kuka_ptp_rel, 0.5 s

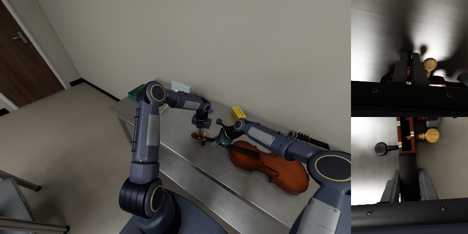R joints -11 65 24 72 -18 48 -63, 521 124 33, -8 46 -88, 99 14 -1, 27. L joints 19 48 25 83 -40 58 29, 551 226 22, 1 -9 -100, 13 -99 9, 7. Torso joints 512. Base. Camera 38 49 679, 57 42 -71, 60 -80 0

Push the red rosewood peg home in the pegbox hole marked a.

R: PTP_REL {A1 0.00, A2 -0.02, A3 0.00, A4 0.05, A5 0.00, A6 -0.03, A7 0.01}
R: GRIP(0.1)
L: PTP_REL {A1 -5.73, A2 0.79, A3 -3.85, A4 -0.80, A5 -4.24, A6 3.36, A7 5.01}
L: GRIP(0.0)
